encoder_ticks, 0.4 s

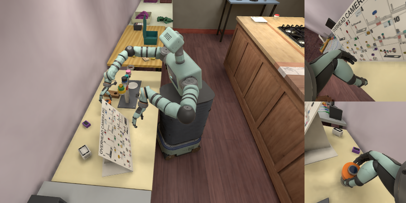R joints 101 47 -96 75 115 -32 37, 661 -46 857, -15 39 -91, 93 37 1, 52, tips 13 6 105, 18 71 105, 3 71 105. L joints 97 86 -75 131 108 -120 145, 477 297 939, -6 5 -100, -77 -64 1, 59, tips 13 -3 105, 18 -75 105, 3 -75 106. Torso joints 160. Base. Camera 571 947 1762, -20 -68 -70, -96 28 -1
3202,2586,960,2901,3360,1689,2469,52,13,6,105,18,71,105,3,71,105,3151,3025,1194,3539,3273,685,3701,59,13,-3,105,18,-75,105,3,-75,106,160,0,0,2048

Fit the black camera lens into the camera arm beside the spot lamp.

3333,2707,921,3043,3376,1637,2583,37,14,22,104,17,62,105,3,65,104,3155,3027,1195,3540,3277,682,3701,60,13,-3,105,18,-75,105,3,-75,106,158,0,0,2048
